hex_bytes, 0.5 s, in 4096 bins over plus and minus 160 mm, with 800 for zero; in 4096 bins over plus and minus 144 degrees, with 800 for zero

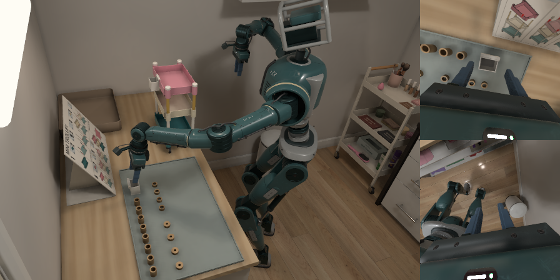R 194 752 1553, -1 100 0, -25 0 97, 34. L -249 946 969, -20 98 -6, -33 -1 94, 69. Base. Camera 1049, 4 61 79, 100 -7 0

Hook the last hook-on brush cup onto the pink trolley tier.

800800800800800800B087ED7E78798008008005EC800800800
